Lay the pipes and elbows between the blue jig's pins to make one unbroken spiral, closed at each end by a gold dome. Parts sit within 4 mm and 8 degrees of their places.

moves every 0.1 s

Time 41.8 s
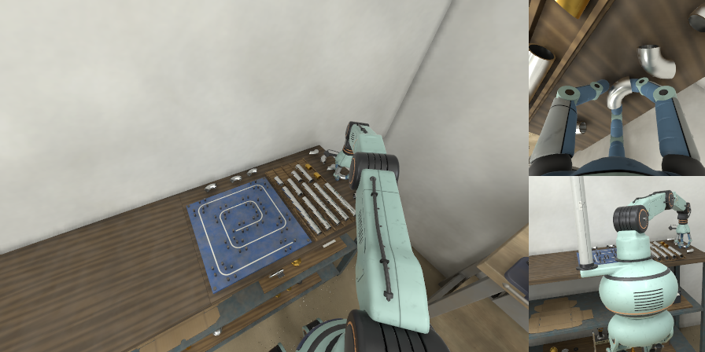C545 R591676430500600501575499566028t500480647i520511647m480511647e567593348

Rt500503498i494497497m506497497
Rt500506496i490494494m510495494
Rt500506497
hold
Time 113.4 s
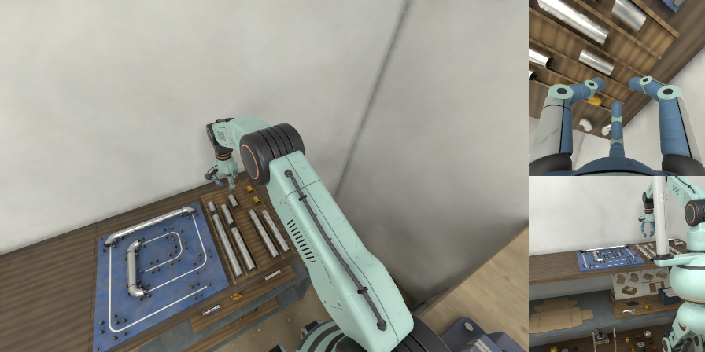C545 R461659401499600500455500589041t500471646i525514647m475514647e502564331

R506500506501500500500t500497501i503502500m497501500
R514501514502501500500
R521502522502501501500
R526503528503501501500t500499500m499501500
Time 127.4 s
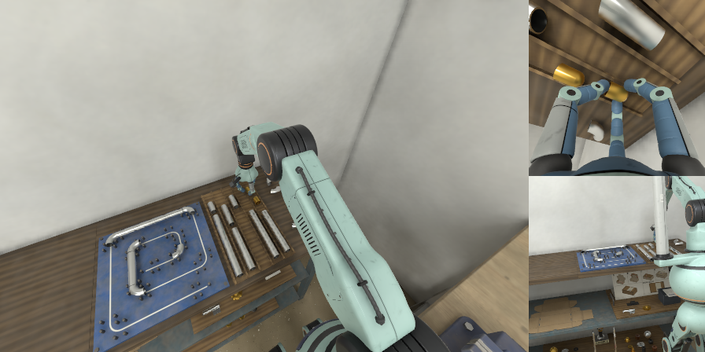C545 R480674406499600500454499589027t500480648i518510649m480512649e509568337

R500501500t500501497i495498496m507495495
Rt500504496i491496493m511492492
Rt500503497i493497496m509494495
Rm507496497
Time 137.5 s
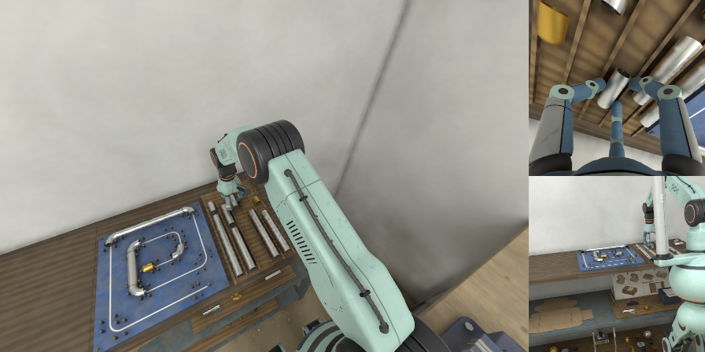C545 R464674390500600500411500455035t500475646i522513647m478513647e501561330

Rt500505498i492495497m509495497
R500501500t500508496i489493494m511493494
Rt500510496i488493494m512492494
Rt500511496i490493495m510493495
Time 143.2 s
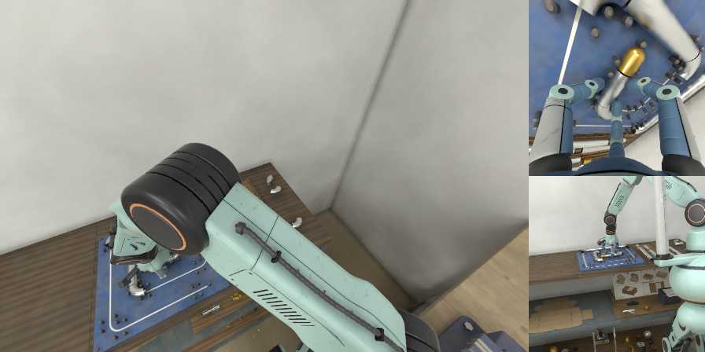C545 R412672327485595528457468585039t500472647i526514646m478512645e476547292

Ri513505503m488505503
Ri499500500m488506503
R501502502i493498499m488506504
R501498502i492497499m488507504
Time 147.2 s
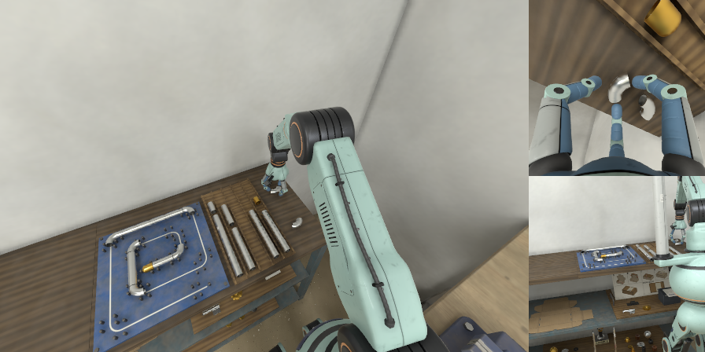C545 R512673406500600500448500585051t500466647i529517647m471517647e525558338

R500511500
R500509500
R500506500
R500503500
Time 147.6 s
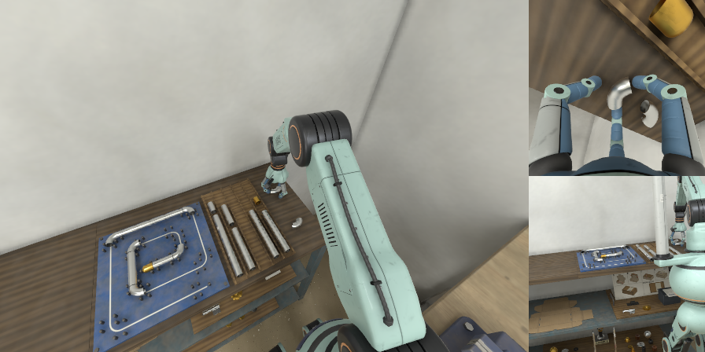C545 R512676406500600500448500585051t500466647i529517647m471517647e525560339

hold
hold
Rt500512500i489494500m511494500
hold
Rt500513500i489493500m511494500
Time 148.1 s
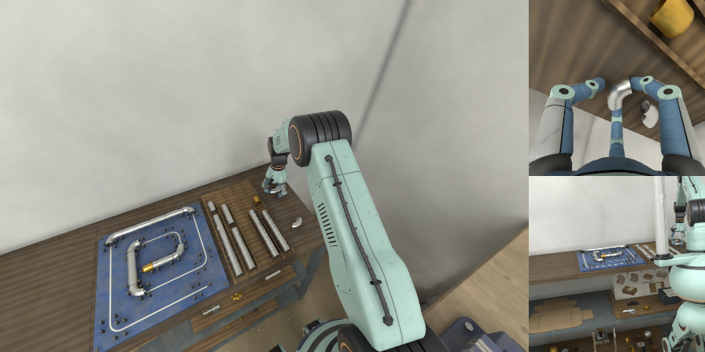C545 R512676406500600500448500585036t500475647i523513647m477513647e525560339

Rt500509499i492495499m509495499
Rt500503498i495497497m505497497
Rt500504497i490495495m509495495
Rt500506496i488493493m512493493
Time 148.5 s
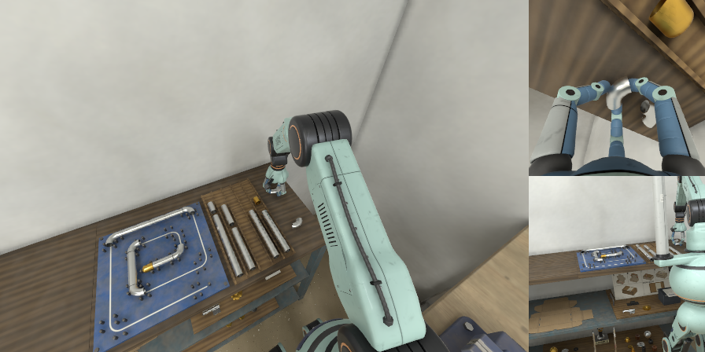C545 R512676406500600500448499585028t500480646i520511647m480511647e525560339

Ri488494494
Rm511495495
hold
hold
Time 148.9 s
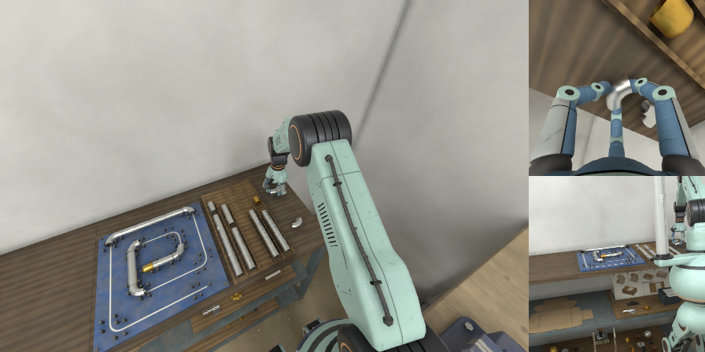C545 R512676406499600500448499585025t500481645i519510646m481510646e525560339

R500495500
R499489500
R498482498500499500500
R496478495500498500500
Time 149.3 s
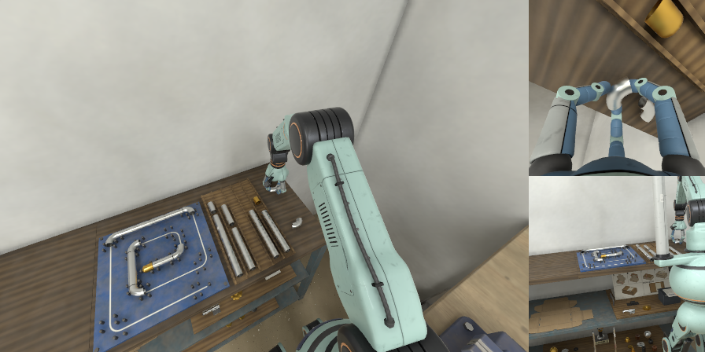C545 R512672406499600500447499585025t500481645i519510646m481510646e525557337

R490475487500497500500
R483477479500495501500
R477483471500492501500
R471490464500491501500
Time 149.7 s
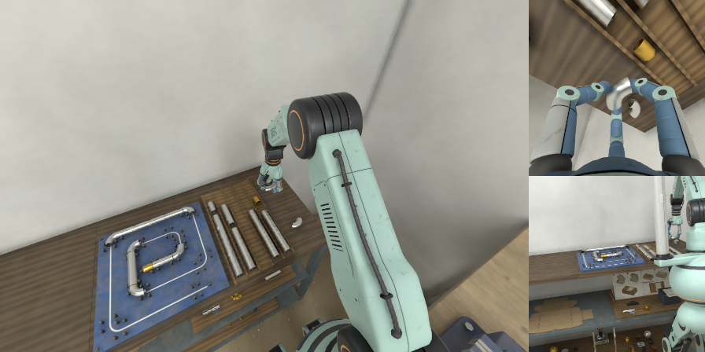C545 R505663397498600501441498580025t500481645i519510646m481510646e522547330

R469496461500490501500
R468499460500489501500
R466500458500489502500
R466500458500490502500
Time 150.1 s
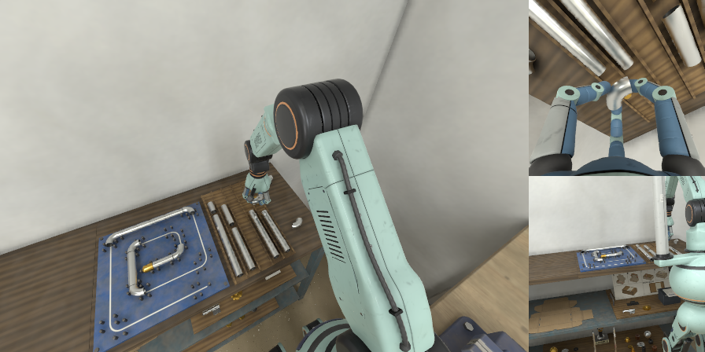C545 R490662379497600501429497570025t500481645i519510646m481510646e516539321

R466500457500489502500
R466500458500489502500
R467500459501490502500
R467500459501490501500
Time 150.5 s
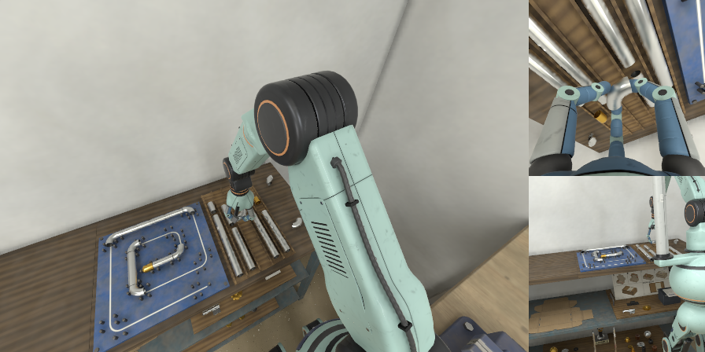C545 R475662361494600502419494558025t500481645i519510646m481510646e510534312

R467501458500489501500
R466502457500489502500
R466504458500489502500
R468506460501490502500
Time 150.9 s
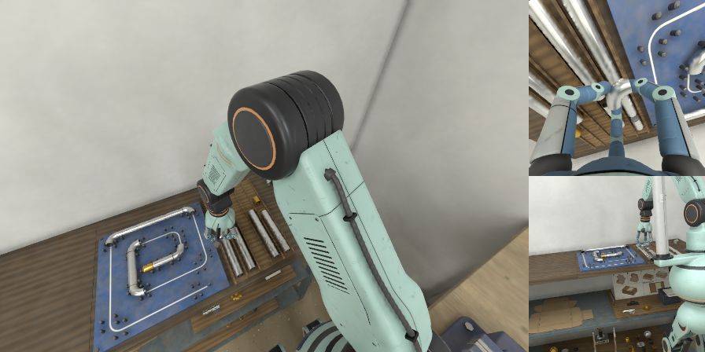C545 R460663342492600502410492543025t500481645i519510646m481510646e503532305

R470508463501490502500
R474507468500492501500
R481506477500494501500
R488504485500496501500
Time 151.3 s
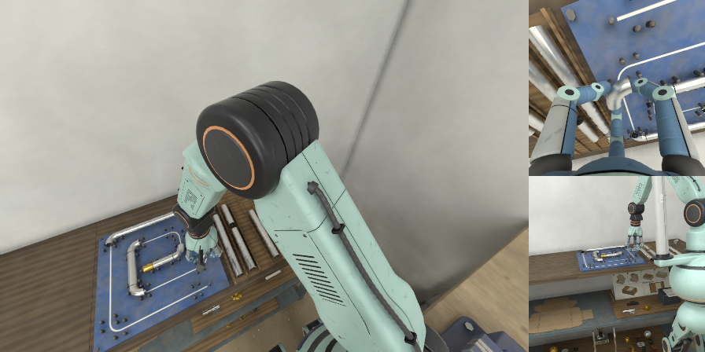C545 R449666328490599503406490532025t500481645i519510646m481510646e497533299

R494502492
hold
hold
hold
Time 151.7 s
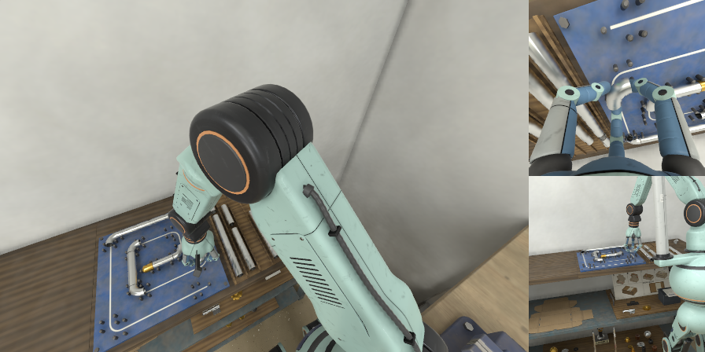C545 R447667326490599502405490531025t500481645i519510646m481510646e495533299

R500504500500498502500
R500509500501496503500
R501512500
R501512500
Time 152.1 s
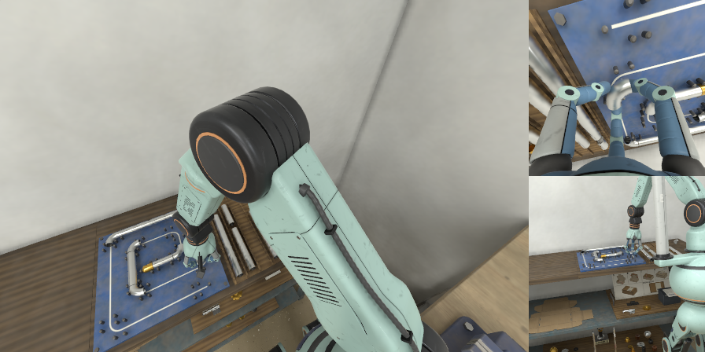C545 R447670326487599503405487527025t500481645i519510646m481510646e494535300

R500511500
R500508500
R500506500
R500504500t500505498i490495495m510495495
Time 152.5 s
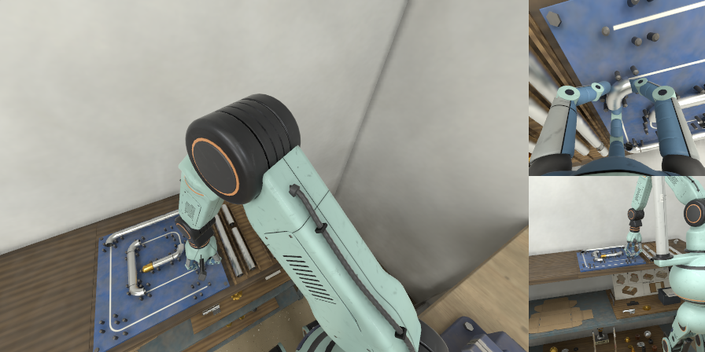C545 R447674326487599503405487527025t500481645i519510646m481510646e493537301

Rt500501499i494497497m506497497
Rt500493501i502502499m498502499
Rt500488501i508505500m492505500
Rt500487502i510506501m491506501
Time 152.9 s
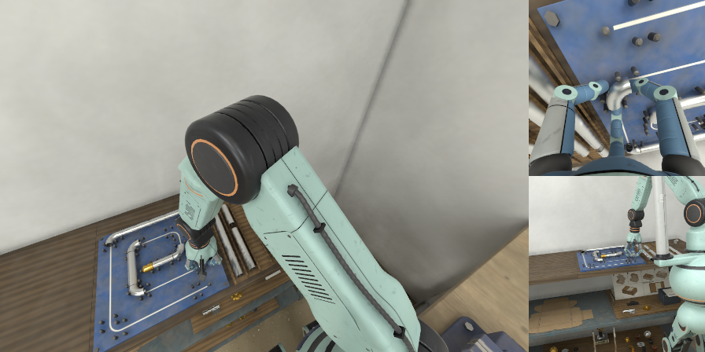C545 R447674326487599503405487527031t500476646i520511646m479511645e492537302

Ri508505501m492505501
Rt500493501
Ri501501500m499501500
Rt500495501
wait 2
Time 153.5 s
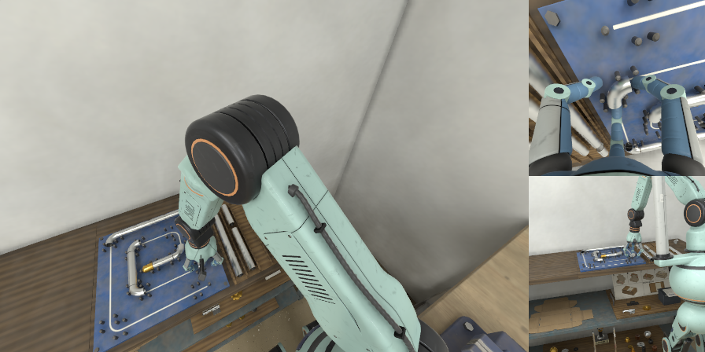C545 R447674326487599503405487527049t500468646i528516647m472516646e492537301

R501496500
R501491501
R502484502t500501500
R504480505500502500500t500505500i496498500m504498500
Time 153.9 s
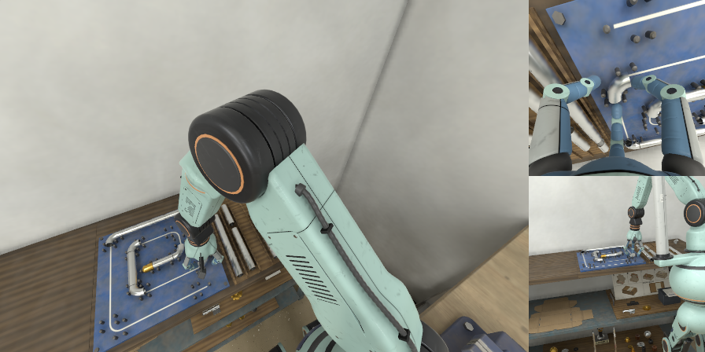C545 R448670327487599503405487527051t500465647i528516647m472516646e495535300

R508479514499505500500t500506500
R514480522498508499500t500506500
R520488531498511498500t500503499i496498499m503498499
R525496538498514498500t500507497i492495497m508495497
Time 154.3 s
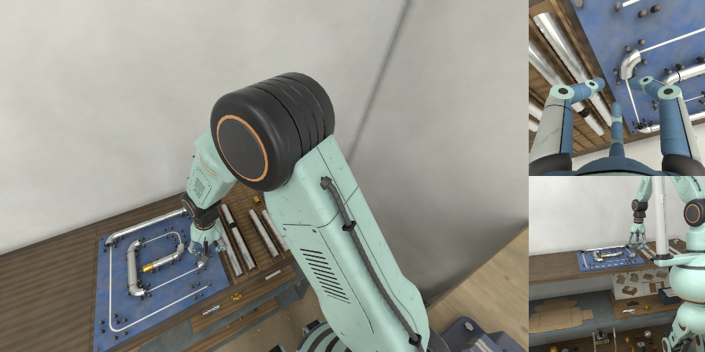C545 R454662336488599502408488538040t500472647i524514646m476514646e501531302

R528501543498516498500t500501500i499500500m501500500
R528501545499516497500i502501501m499501501
R529501546499516497500
R530501545499516497500
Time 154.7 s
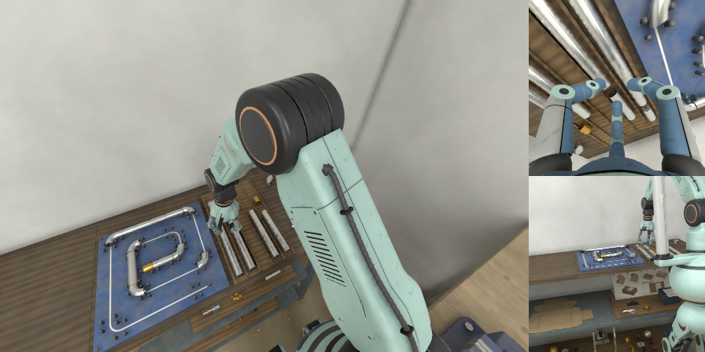C545 R466662355492600501420493559038t500473647i523514646m477513646e506534310

R529500544499516497500
R528501544499516498500
R529504545499516498500
R529507545500516497500
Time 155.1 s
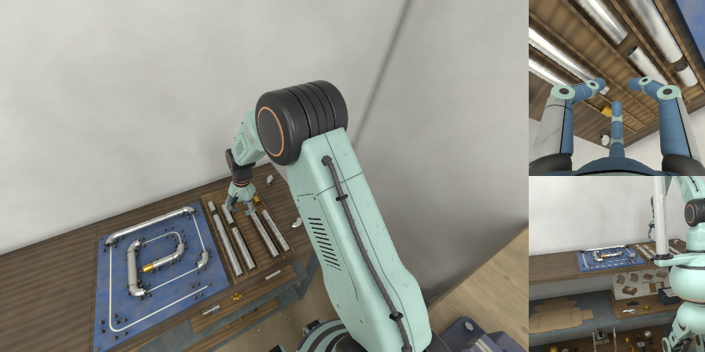C545 R480663375496600500437497577039t500473647i524514647m477514646e511540320

R526509540500514497500
R522509533500512498500
R517508525500510498500
R510505516500506499500
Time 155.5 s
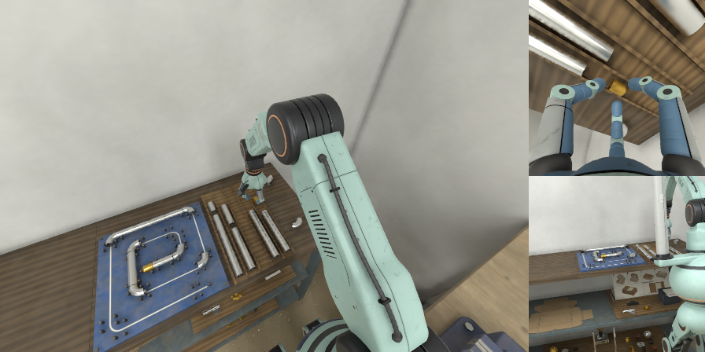C545 R489667390499600500452500588039t500473647i524514647m477514646e514548328

R504502508
R501501503501501500500
R500500500
hold
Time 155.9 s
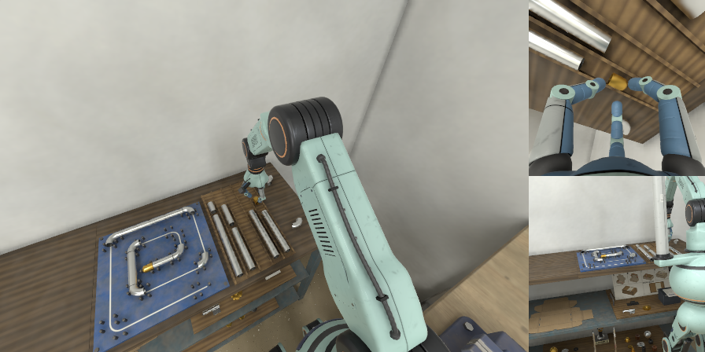C545 R491667392499600500455499589039t500473647i524514647m477514646e515550330

hold
hold
R500505500
R500510500
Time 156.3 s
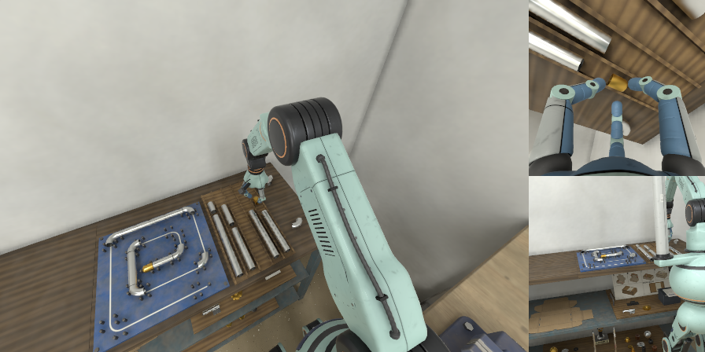C545 R491669392499600500455499589039t500473647i524514647m477514646e515550330

R500513500
R499513499
R498511498
R496507498
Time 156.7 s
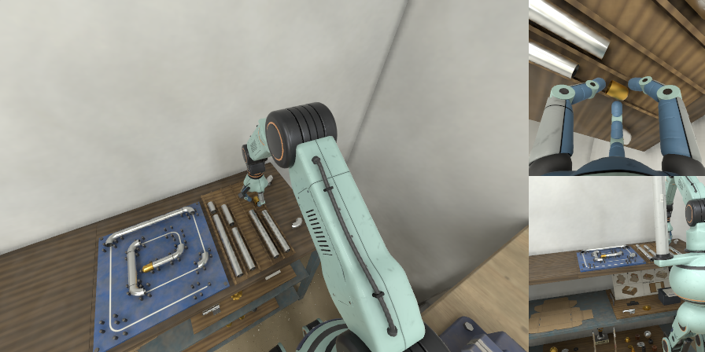C545 R490674391499600500455499589039t500473647i524514647m477514646e514553331

R496504498
R496503498
R497502498
R498502499
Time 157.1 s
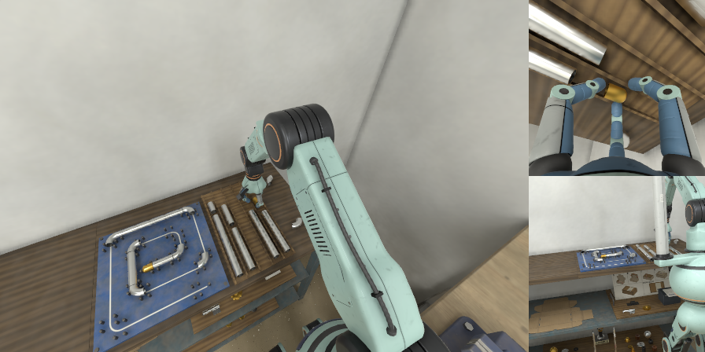C545 R489675391499600500455499589039t500473647i524514647m476514646e513553331

hold
hold
Rt500506500i495497500m505497500
Rt500512500i490494500m510494500
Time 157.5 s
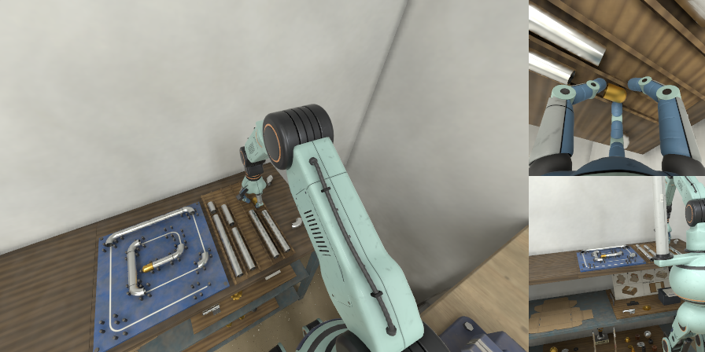C545 R488675391499600500455499589034t500475647i522513647m478513647e513554331

Rt500512500i489494500m510494500
Rt500501499i499499499m501499499
Rt500502497i495498496m506497496
Rt500503496i491496494m510495494
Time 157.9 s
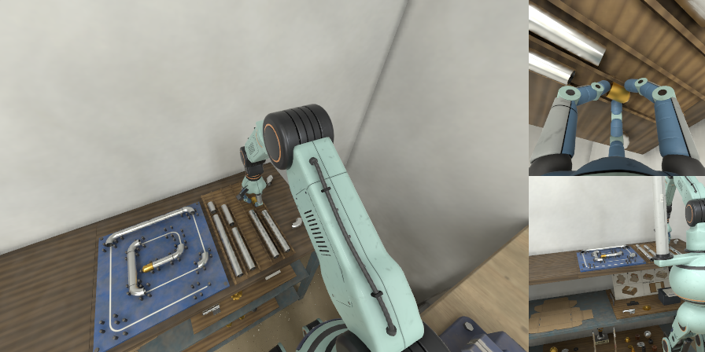C545 R488675391499600500455499589026t500481646i519510646m481510646e513554331

Rt500502498i495498497m505497497
Rt500502499i493497497m505498498
Rm506498498
hold
hold
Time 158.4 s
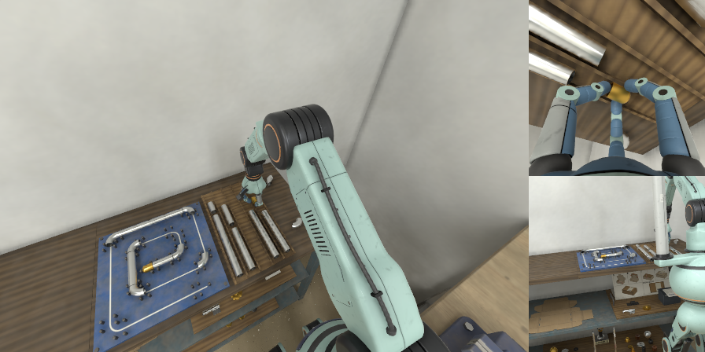C545 R488675391499600500455499589025t500481645i519510646m482510646e513554331

R500494500
R500488499
R499483497500501499500
R497478494500503499500
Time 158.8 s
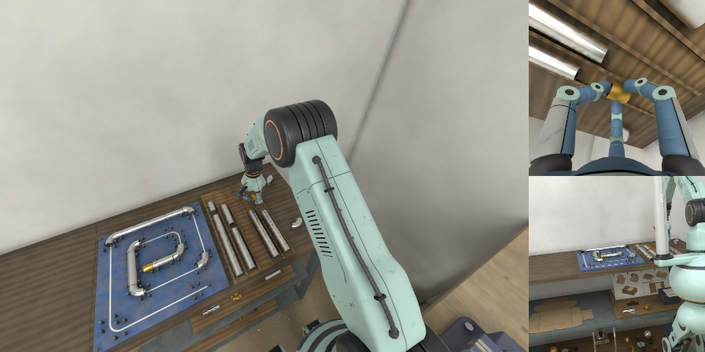C545 R488669390500600500456500590024t500481645i519510646m482510646e513551330

R494475487500507500500
R490477478500512500500
R486486469500517500500
R482495462500520500500
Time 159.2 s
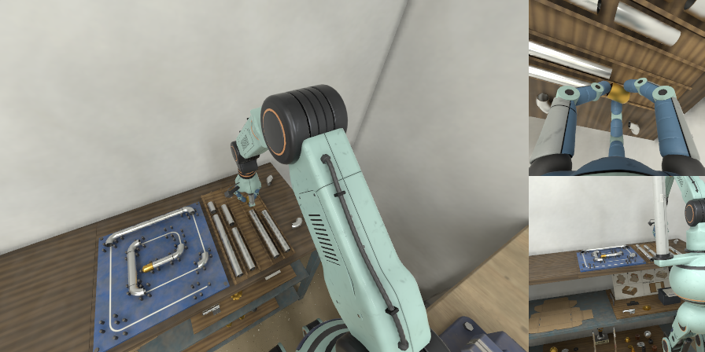C545 R483661379500600501475499597024t500481645i519510646m482510646e512542322

R480500458500522500500t500503499i493498497m506497497
R480500456499523500500t500504499i492497497m508496497
R480500454499524500500i491496496m509496496
R480500455500524500500t500505498
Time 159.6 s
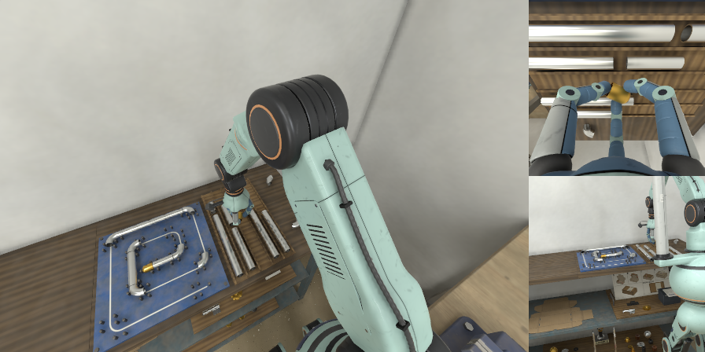C545 R474662359500600501510499600024t500481645i518509646m482510646e508535313

R479500456500524500500i491496496
R479500455499525500500
R480500456499524500500
R480500455500524500500
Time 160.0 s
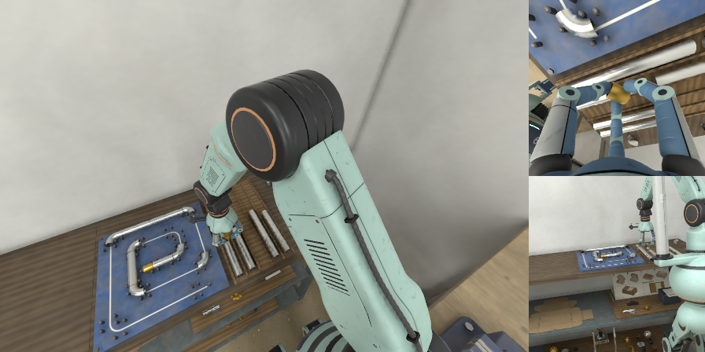C545 R465662340501600501545499589023t500482645i518509645m482510646e504531304

R479500455500524500500
R479502455500524500500
R479505455500524500500
R480506456500524501500
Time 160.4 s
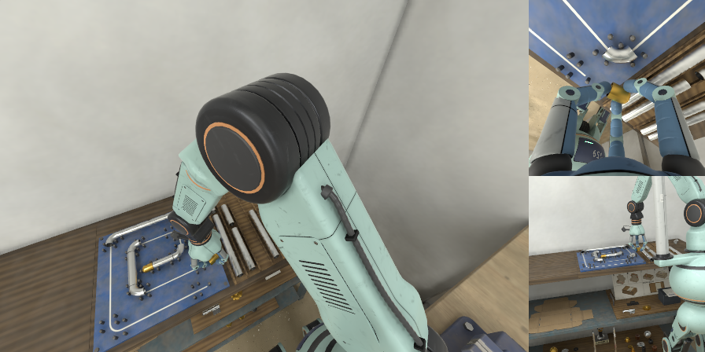C545 R456663320501600501574498568023t500482645i518509645m482510646e499529296

R482507459500522501500
R484507465499519500500
R488506476499514500500
R492505484500509500500t500501500i494499498m506498498
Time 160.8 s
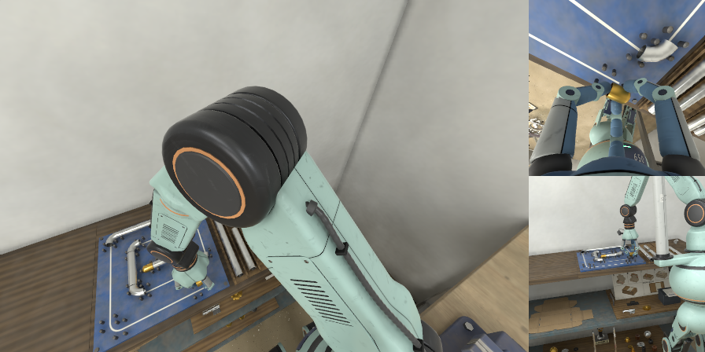C545 R449666307501600501588499547023t500482645i518509645m482510646e493530290

R497502492500505501500
hold
Rt500502499
hold
